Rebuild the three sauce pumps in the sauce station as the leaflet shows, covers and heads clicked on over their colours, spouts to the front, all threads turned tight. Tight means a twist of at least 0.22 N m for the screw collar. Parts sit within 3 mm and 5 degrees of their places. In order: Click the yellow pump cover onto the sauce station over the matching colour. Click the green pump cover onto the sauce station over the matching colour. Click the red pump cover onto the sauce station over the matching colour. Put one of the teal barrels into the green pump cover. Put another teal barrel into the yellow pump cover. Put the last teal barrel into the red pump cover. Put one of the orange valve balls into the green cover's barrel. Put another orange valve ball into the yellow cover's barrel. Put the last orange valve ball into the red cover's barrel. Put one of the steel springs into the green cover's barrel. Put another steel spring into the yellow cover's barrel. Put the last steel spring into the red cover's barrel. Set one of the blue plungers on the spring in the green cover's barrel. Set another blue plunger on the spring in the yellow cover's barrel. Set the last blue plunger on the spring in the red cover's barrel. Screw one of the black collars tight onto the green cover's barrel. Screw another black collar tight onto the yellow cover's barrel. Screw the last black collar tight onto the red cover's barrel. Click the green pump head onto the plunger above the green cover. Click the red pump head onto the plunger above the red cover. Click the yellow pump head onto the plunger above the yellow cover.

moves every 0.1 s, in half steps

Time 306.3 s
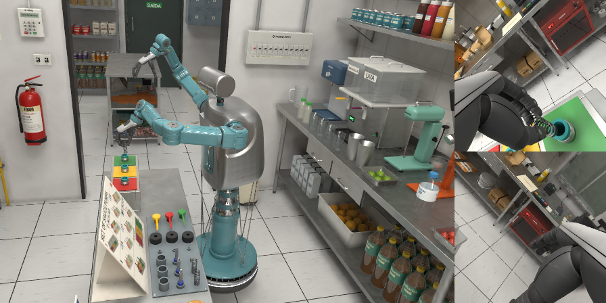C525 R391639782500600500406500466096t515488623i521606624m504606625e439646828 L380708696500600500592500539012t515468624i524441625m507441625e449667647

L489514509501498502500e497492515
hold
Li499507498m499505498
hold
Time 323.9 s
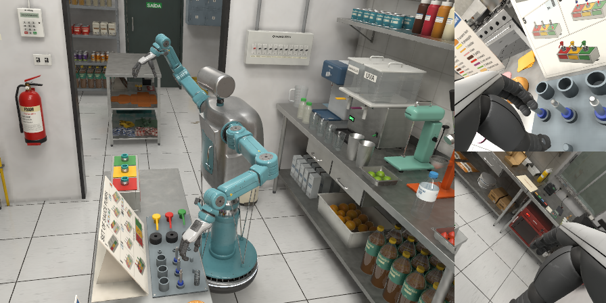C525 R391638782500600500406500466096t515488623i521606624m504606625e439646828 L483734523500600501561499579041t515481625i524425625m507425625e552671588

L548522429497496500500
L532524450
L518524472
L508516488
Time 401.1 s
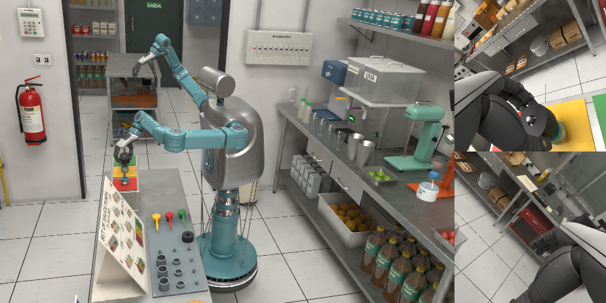C525 R391638782500600500406500466096t515488623i521606624m504606625e439646828 L387715666500600500572501570042t515484624i524427626m506427625e454668629

L500532500
L500530500
L500524500
L500518500
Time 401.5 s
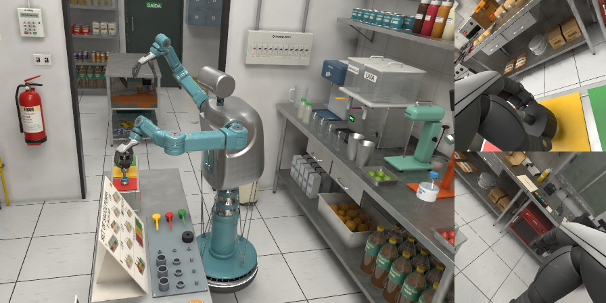C525 R391638782500600500406500466096t515488623i521606624m504606625e439646828 L387722666500600500572501570042t515484624i524427626m506427625e454671629

L500514500500506500500
L500508500500534500500
L498504501500562500500e525496448
L500504503500578500500
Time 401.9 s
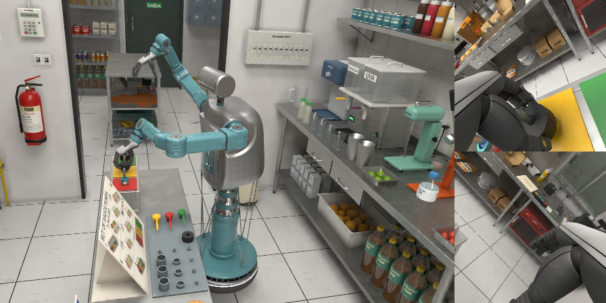C525 R391639782500600500406500466096t515488623i521606624m504606625e439646828 L387723666499600499586501552042t515484624i524427626m506428625e456672623

L500504503500576500500
L501504502502550499500
hold
hold
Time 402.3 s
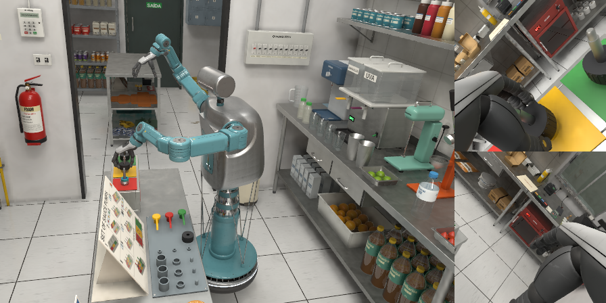C525 R391638782500600500406500466096t515488623i521606624m504606625e439646828 L386723666499600500598501518041t515484624i524427626m506428625e460673616

L501504502500500500500
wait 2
L501500502t501481497i498509498m500509497
L501498502t500494499i499503499m500503499
L501496502t500501500i500499500m500499500
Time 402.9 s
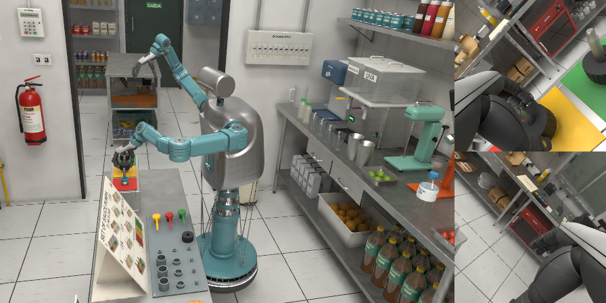C525 R391639782500600500406500466096t515488623i521606624m504606625e439646828 L386723666499600500598501518042t515484624i524426626m506427625e460672616

Lt500501500m500499500
L498494501t500502500i501499500m500499500
L496492498502500499500t500502500i500498500m500498500
L484494484502498499500t500505500i500493500m500493500
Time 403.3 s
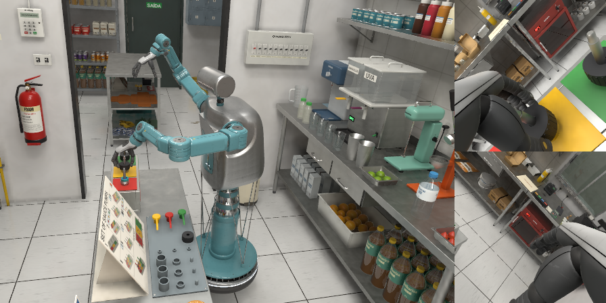C525 R391638782500600500406500466096t515488623i521606624m504606625e439646828 L386722666500600500598500518046t515486624i524425626m506425625e460672616

L475498469500496500500t501511500i500488500m500488500e500492500
L468500464500494500500t500510500i500490500
L465500470500494500500
L462502482500494500500t500499500
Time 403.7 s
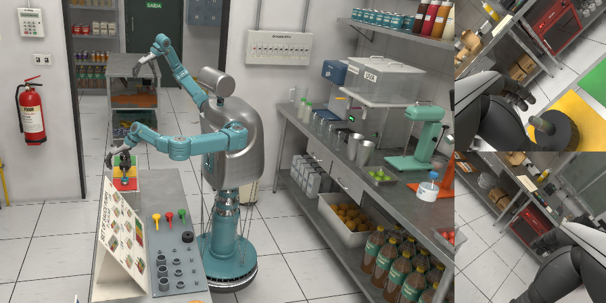C525 R391638782500600500406500466096t515488623i521606624m504606625e439646828 L381722660501600500598499521075t514504624i524413626m506414625e460671617

L459502495t502494500
L462502511498494501500t505491501
L468502524t509491501
L478502536501494502500t513493501
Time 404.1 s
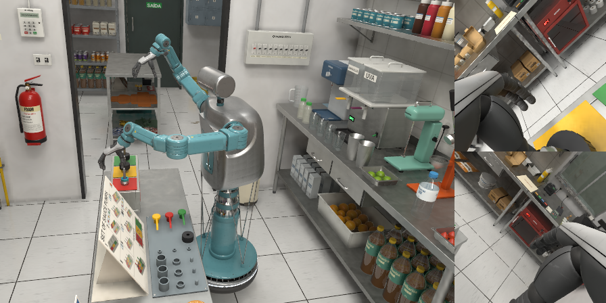C525 R391638781500600500406500466096t515488623i521606624m504606625e439646828 L373722659501600499597500524068t505496623i524413626m506413625e456672622

L492502543501492502500t516497501
L509504545501492502500t517504501
L521506537500492500500t514511501
L530506524500492500500t507515501
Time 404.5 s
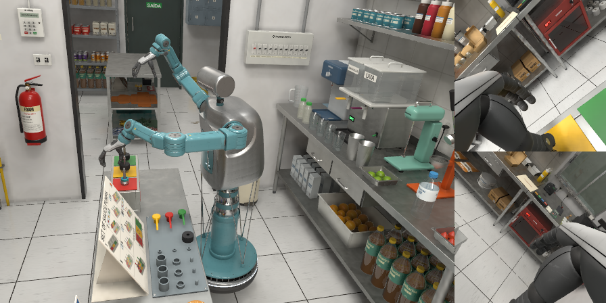C525 R391639782500600500406500466096t515488623i521606624m504606625e439646828 L373722667500600500596500528057t524485624i524413626m506413625e454672627

L535506510500494500500t500515500
L534504498500494500500t498512499e511492478
L531502487500494500500t497508499
L526500478499496498500t495505499
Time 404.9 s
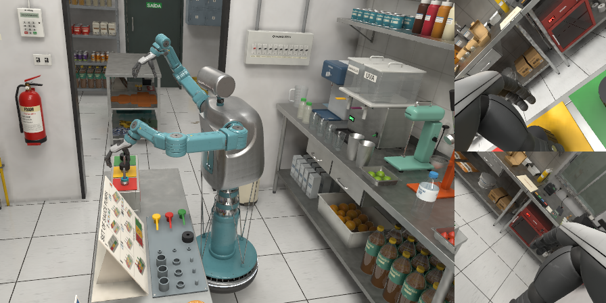C525 R391639782500600500406500466096t515488623i521606624m504606625e439646828 L379722668499600500595500533071t525499624i524413626m506413625e456671623

L520502471499496498500t492500500
L506500466500494500500t492498500
L495500465500494500500t492495501
L483500467500494500500t492493501
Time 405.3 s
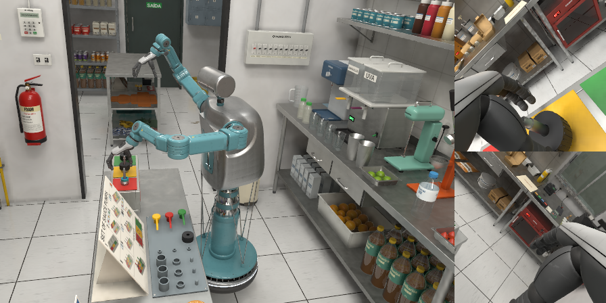C525 R392638782500600500406500466096t515488623i521606624m504606625e439646828 L382723661500600500593500536076t518504624i524413626m506413625e459671619

L473502473500494500500t494491501
L466502487500494500500t498489501
L464500501500494500500t503488501
L467500514t507489501
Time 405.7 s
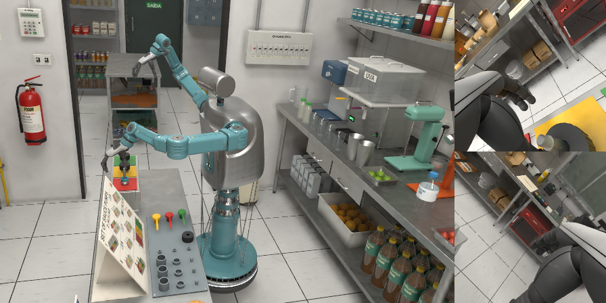C525 R391638782500600500406500466096t515488623i521606624m504606625e439646828 L377723657500600500591500540069t506497624i524413626m506413625e457672621

L472502526501496502500t510493501
L482502535501494502500t512497501
L493504542500492500500t514503501
L509504542500494500500t513509501
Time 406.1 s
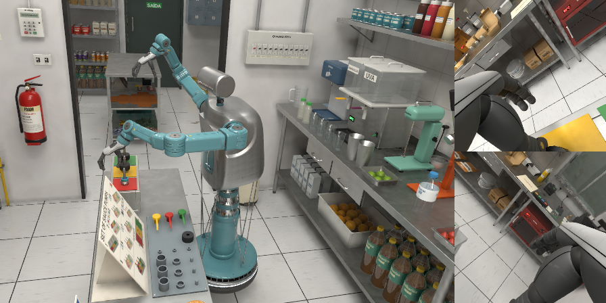C525 R391639782500600500406500466096t515488623i521606624m504606625e439646828 L372722661500600500590500544053t513481624i524413626m506413625e454672628

L521506537500494500500t509514500
L530506524500494500500t503517500e502494499
L535504510500494500500t497517500
L536502496500496500500t495513499
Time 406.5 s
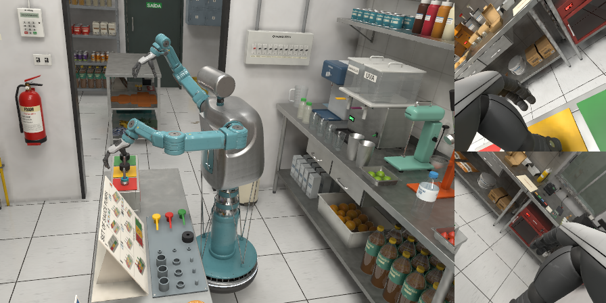C525 R391638782500600500406500466096t515488623i521606624m504606625e439646828 L377723667500600500588500548066t525494624i524413626m506413625e454671628

L533502486500496500500t494509499
L525502477500494500500t492504499
L519502469500494500500t492500500
L506500466499496498500t492497500
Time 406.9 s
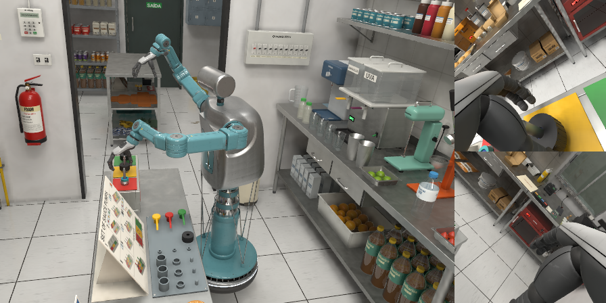C525 R391639782500600500406500466096t515488623i521606624m504606625e439646828 L383723663500600500586500551076t520504623i524413626m506413625e457672622

L492500465499496498500t492495501
L480500470500494500500t494493500
L472500476500494500500t498491501
L467500491500494500500t502490501
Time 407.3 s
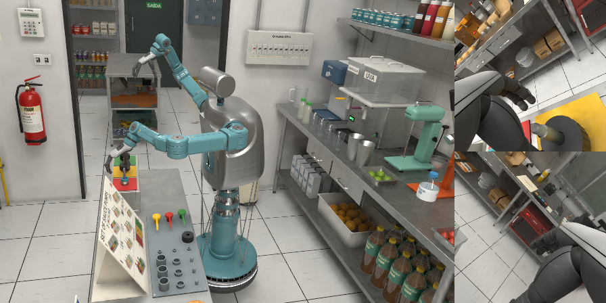C525 R391638782500600500406500466096t515488623i521606624m504606625e439646828 L381723656500600500584500554073t507501623i524413626m506413625e457672621

L464500504501494502500t506491501
L467500517501494502500t510492501
L475502529t513495501
L486504540500496500500t514501501
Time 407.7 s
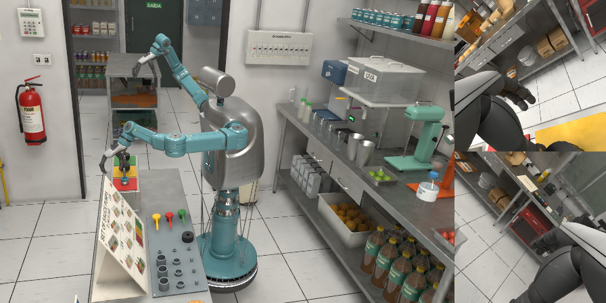C525 R391638782500600500406500466096t515488623i521606624m504606625e439646828 L374723656500600500582500557058t507486623i524413626m506413625e454672627

L497504544500494500500t514507501
L512506542500494500500t511514501e491496523
L524506535500494500500t505517501
L531504521498494501500t499518500
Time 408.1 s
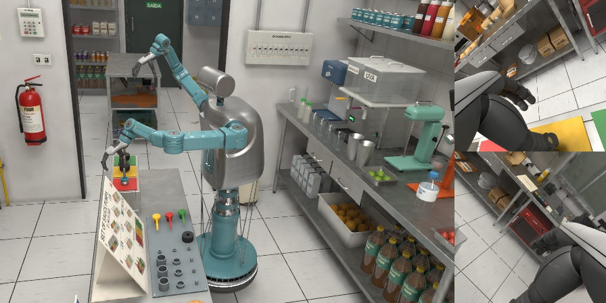C525 R391639782500600500406500466096t515488623i521606624m504606625e439646828 L375723664500600500579499561060t526488625i524413626m506413625e452672632

L535502508498494501500t496515499
L536502496500496500500t495511499
L534502490500496500500t493506499
L531504503t492501500
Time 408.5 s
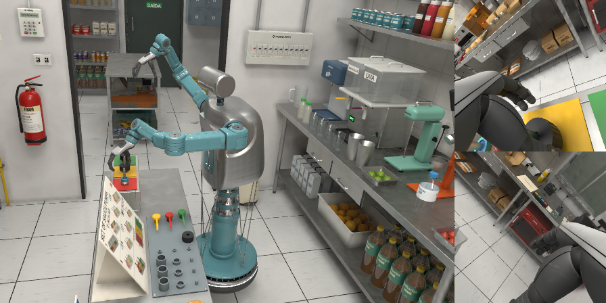C525 R391638782500600500406500466096t515488623i521606624m504606625e439646828 L383724664500600500577501564075t522504624i524413626m506413625e454672628

L528508518t493495500
L520508517t496492501
Lt498491501
hold
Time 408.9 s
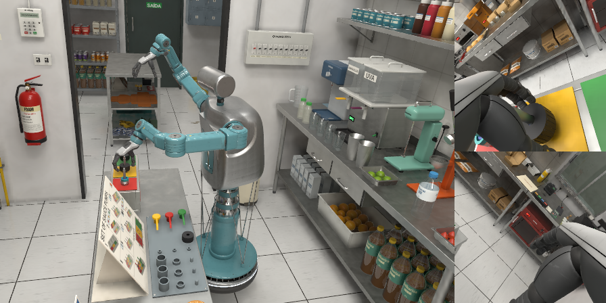C525 R391638782500600500406500466096t515488623i521606624m504606625e439646828 L387725666499600500577501564069t515497624i524413626m506413625e454673627

hold
Lt500499500i499501500m501503500
Lt500497500i499503500m501505500
hold
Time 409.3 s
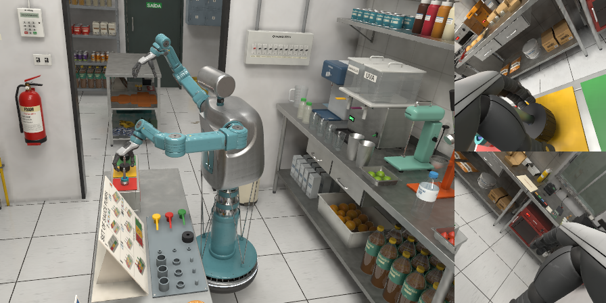C525 R391638782500600500406500466096t515488623i521606624m504606625e439646828 L387725666500600500577500564062t515493625i524414626m507416625e454673627

Lt500497500i500504500m500505500
Lt500497500i500503500m500505500
Lt500497500i500504500m500505500
Lt500496500i500504500m500505500
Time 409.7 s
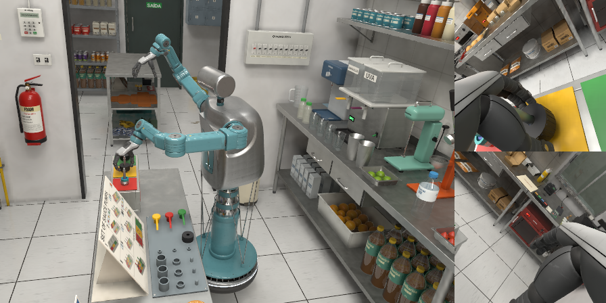C525 R391638782500600500406500466096t515488623i521606624m504606625e439646828 L387725666500600500577500564054t515490625i523419626m507422625e454673627

Li500504500m500505500
Lt500496500i500505500m500505500
Lt500496500i500505500m500501500
Lt500496500i500506500
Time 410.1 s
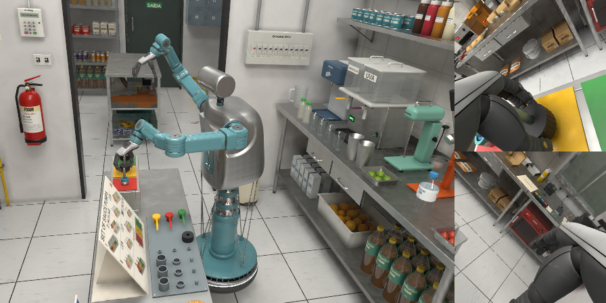C525 R391638782500600500406500466096t515488623i521606624m504606625e439646828 L387725666500600500577500564047t515486625i523423626m507425626e454673627

Lt500495500i500506500
Lt500495499i500503499m500504499
Lt501482497i499509498m499511497
Lt502471493i499515496m499516495
Lt503468491i498517496m499516494
L501498502500502500500t503467491i498518496m500517495
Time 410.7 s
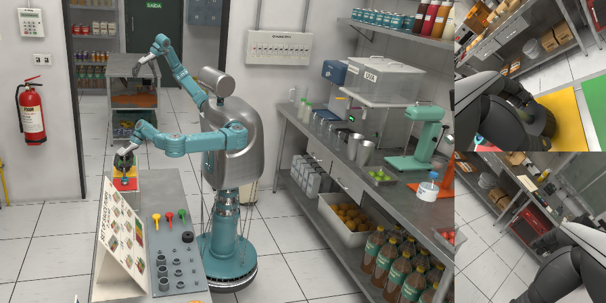C525 R391638782500600500406500466096t515488623i521606624m504606625e439646828 L387725666500600500577500564041t515483624i524426625m506427625e454673627

L500498503500514500500i498518496
L500498503500528500500m500517495
L500498503502536499500e512492474
L500500503502538499500
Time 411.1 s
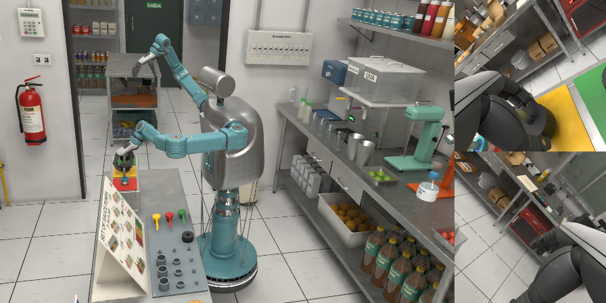C525 R391638782500600500406500466096t515488623i521606624m504606625e439646828 L387725666500600500586500551041t515483624i524426625m506427625e456672623

L500498503501536502500
L500498503501536502500
L500498503500536500500
L500498503500536500500
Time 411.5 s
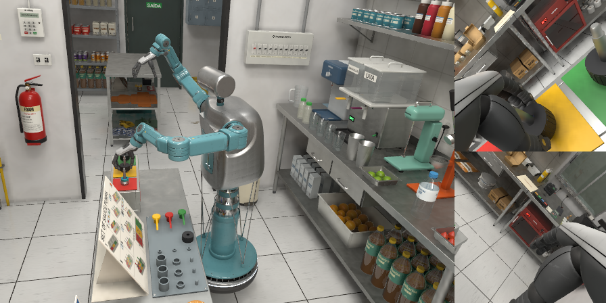C525 R391638782500600500406500466096t515488623i521606624m504606625e439646828 L387725666500600499597500523041t514483624i524426625m506427625e459673618

L500498503500536500500
L500498503502536499500
L500498503503536500500e513496481
L503498503501536502500
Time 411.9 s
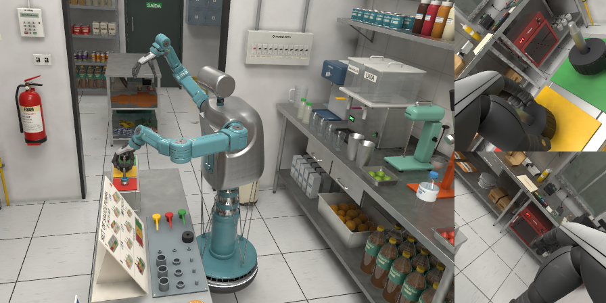C525 R391638782500600500406500466096t515488623i521606624m504606625e439646828 L386725666500600500600500496041t514483624i524426625m506427625e462673613

L503498503500536500500
L501498504500536500500
L500498503502536499500
L501498502502536499500
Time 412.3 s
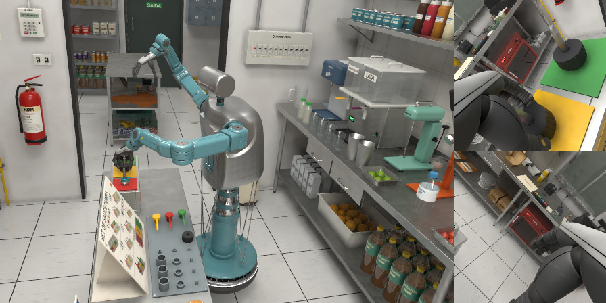C525 R391638782500600500406500466096t515488623i521606624m504606625e439646828 L386725667500600500595500470041t514483624i524426625m506427626e464673611

L503498503500536500500t505467490
L503498503501536502500
L503498503502536499500
L501498504502536499500
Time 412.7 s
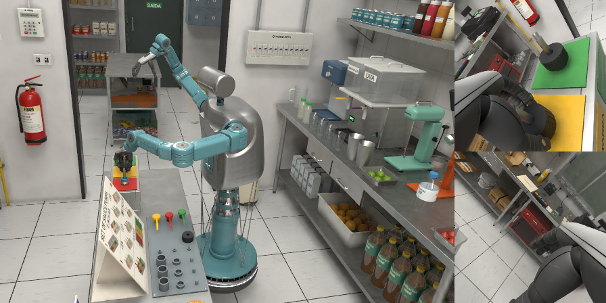C525 R391639782500600500406500466096t515488623i521606624m504606625e439646828 L386725667500600500584500446041t514483624i524426626m506427626e465675610

L501498504500536500500
L503498503500536500500
L503498503500538500500e490504510
L504498505500538500500
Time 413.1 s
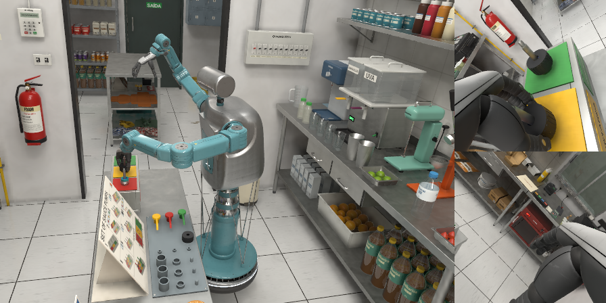C525 R391639782500600500406500466096t515488623i521606624m504606625e439646828 L386725667499600500569501428041t515483624i524426625m506427626e464677612

L504496505500536500500
L503496503502536499500
L503498503500536497500
L504498505499536498500
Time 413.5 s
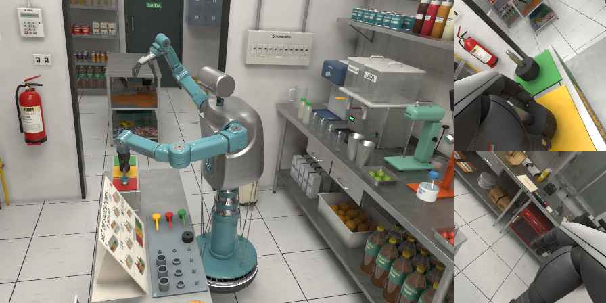C525 R391638782500600500406500466096t515488623i521606624m504606625e439646828 L386725667500600500545500411041t515483624i524426625m506427626e461679616

L504496505500536500500
L503496503500536500500
L504498502499538498500
L504498502499538498500
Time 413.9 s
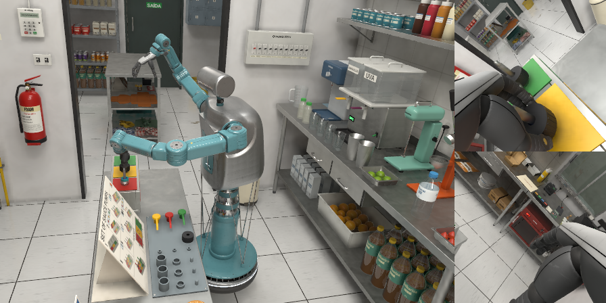C525 R391639782500600500406500466096t515488623i521606624m504606625e439646828 L386726667499600500520500402041t518483624i524426626m506428625e457680623

L504496502500538497500
L505496503500534497500
L507498502499522498500
Lt496466490
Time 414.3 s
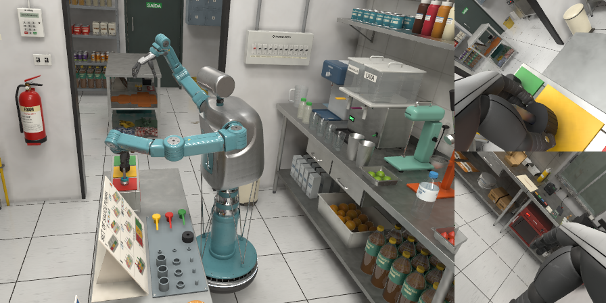C525 R391639782500600500406500466096t515488623i521606624m504606625e439646828 L386726667499600500502500400041t522483624i523426626m505429625e453679631

hold
L507496502500504497500
Lt494467490
hold
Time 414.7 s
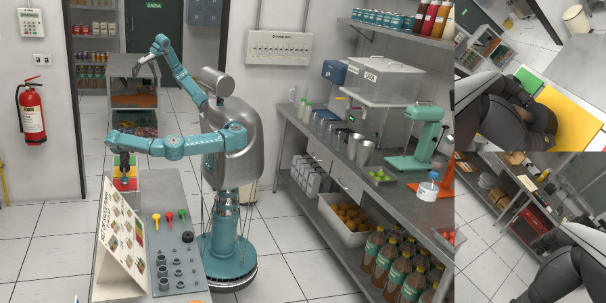C525 R391639782500600500406500466096t515488623i521606624m504606625e439646828 L386725667500600500501500400041t521483624i523426626m505429625e453679632

Lt496475494i499514497m501511496
Lt498491499i500505499m500504499
L507494502t500501500i500499500m500499500
Lt500501500i500498500
L506488501t500501500i500498500m500498500
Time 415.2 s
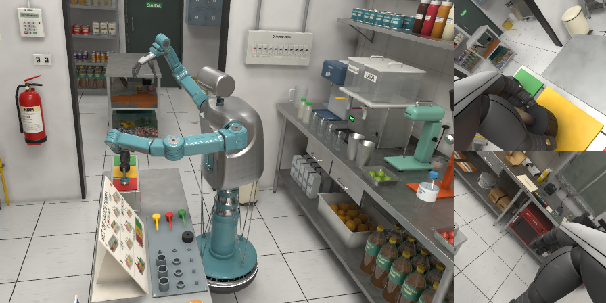C525 R391638782500600500406500466096t515488623i521606624m504606625e439646828 L387725667500600501500501400045t521486625i523425626m505427626e452679632

L504472499500496500500t501501500i500497500m500498500
L503452497500488500500t500504500i500494500m500493500
L506428492499478498500t497508500i500490500m501488500e517464458
L514414486499470498500t495509500i500489500m501487500e522456445
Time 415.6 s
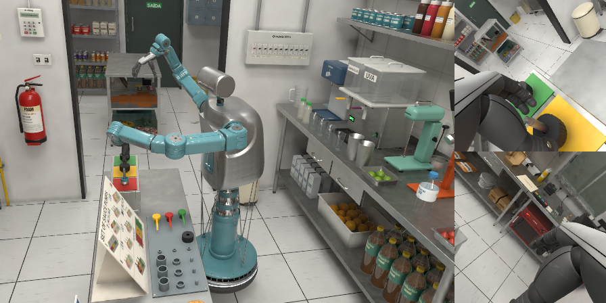C525 R391639782500600500406500466096t515488623i521606624m504606625e439646828 L388713666500600500512500401059t520492625i523417626m505418626e454674627

L524422475500470500500t495506500e536464434
L534440466502472499500t497502500
L543470454502472499500
L551496445500472500500t499499500
